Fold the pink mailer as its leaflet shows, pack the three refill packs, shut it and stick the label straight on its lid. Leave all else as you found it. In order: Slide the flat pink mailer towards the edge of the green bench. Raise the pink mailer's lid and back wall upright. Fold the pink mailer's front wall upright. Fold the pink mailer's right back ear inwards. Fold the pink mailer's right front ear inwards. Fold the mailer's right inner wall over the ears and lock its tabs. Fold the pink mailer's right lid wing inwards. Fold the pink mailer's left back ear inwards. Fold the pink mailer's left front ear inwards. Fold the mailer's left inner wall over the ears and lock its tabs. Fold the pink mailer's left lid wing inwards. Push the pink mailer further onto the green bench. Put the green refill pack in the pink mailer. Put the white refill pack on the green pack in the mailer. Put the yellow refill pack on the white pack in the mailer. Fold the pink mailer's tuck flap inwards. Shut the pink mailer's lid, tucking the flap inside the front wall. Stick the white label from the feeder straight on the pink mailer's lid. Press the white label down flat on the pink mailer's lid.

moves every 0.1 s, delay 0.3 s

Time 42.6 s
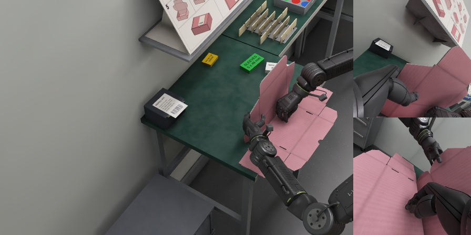C549 R576854548492600495413490452000t512542602i518539604m505540604r489542602l477543592e669804586 L549826531554523581584493446016t512470604i518443606m503440605r490439602l477439592e580811418

Rt499496500m499502502 Lt501519499i500486500m500486500l500488494
Rt499497500 Lt500513499r500493499
Rt499498500i501503501 Li500494499
Lr500499500l499496498
Rt499498500m499503502
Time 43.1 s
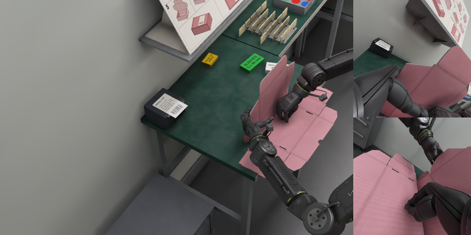C549 R577854548492600495413490452000t511538601i519539605m503540604r489542602l477543592e669804586 L549826531554523581584493446081t513507604i518415605m503412606r490412602l477417588e580811418

hold
hold
Rt498498500i502504501
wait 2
R503505501m499504503
hold
L500499501499500499500
